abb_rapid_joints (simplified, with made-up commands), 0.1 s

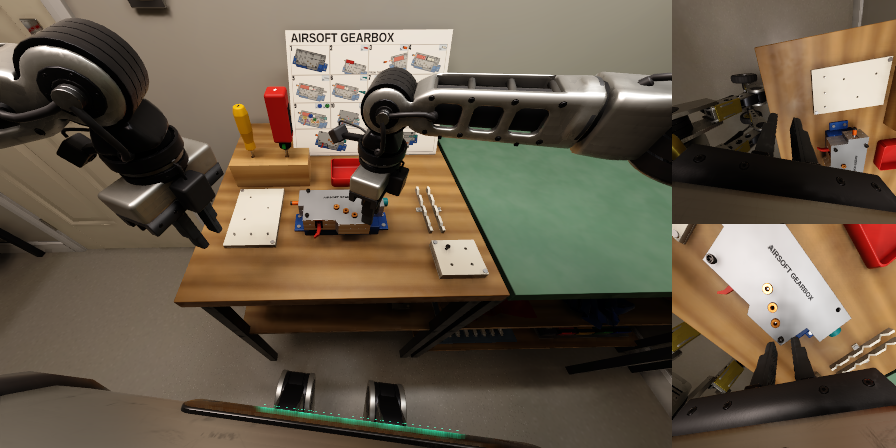R joints 90 19 -96 96 -90 85 10, 421 -27 88, 0 0 -100, 92 -39 0, 21. L joints 86 65 -77 137 -84 98 -34, 300 220 152, 0 0 -100, 96 -27 0, 19. Torso joints 370. Base. Head 6 52. Camera 115 8 436, 61 6 -79, 11 -99 0
T_ROB_R: MoveAbsJ [90.4,19.3,-95.5,96.4,-90.1,84.7,9.8], v10, fine, tool0;
T_ROB_R: g_MoveTo 20.7;
T_ROB_L: MoveAbsJ [86.5,65.3,-77.1,136.7,-83.8,97.7,-33.8], v10, fine, tool0;
T_ROB_L: g_MoveTo 19.5;
Set_torso [370.4];
Set_base [0.0,0.0,0.0];
Set_head [6.0,52.0];

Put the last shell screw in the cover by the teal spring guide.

T_ROB_R: MoveAbsJ [90.0,28.3,-96.3,103.1,-91.2,84.1,7.6], v400, fine, tool0;
T_ROB_L: MoveAbsJ [86.5,65.2,-77.1,136.8,-83.8,97.7,-33.7], v10, fine, tool0;
